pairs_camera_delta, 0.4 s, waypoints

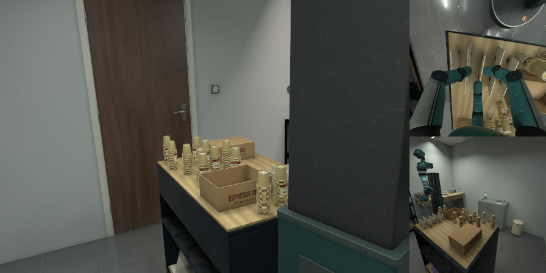R 453 36 1167, 11 97 22, -99 12 -1, 27, tips 0 -22 152, 19 11 152, -19 11 152. Base. Camera 534, -5 -97 -22

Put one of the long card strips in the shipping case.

position x=+0 y=+0 z=-1 rotation rx=+0.0 ry=+0.5 rz=+0.1 grip=+1 thumb thumb_x=+0 thumb_y=+0 thumb_z=+0 index index_x=+1 index_y=+0 index_z=+0 middle middle_x=+0 middle_y=+0 middle_z=+0 | base forward=+31 left=+1 turn_left=+3.2
